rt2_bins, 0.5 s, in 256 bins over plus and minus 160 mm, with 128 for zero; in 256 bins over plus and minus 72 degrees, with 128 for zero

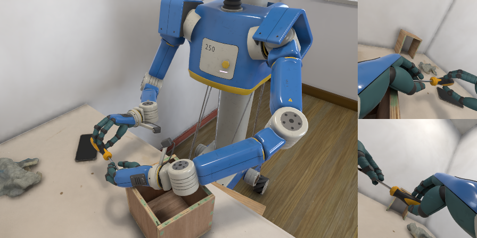R 632 -113 861, 88 0 -47, 47 -15 87, 23, tips 14 27 124, 24 63 125, 6 66 125. L 670 1 860, -28 -88 -38, -95 31 -2, 8, tips 15 -36 124, 23 -58 125, 6 -59 125. Base. Camera 1004 483 1443, -64 -49 -59, -61 79 0

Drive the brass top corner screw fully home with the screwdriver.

0 131 127 131 146 181 132 233 128 128 128 128 127 128 128 128 128 128 128 128 128 128 128 227 128 128 128 129 128 129 128 128 128 128 128 128
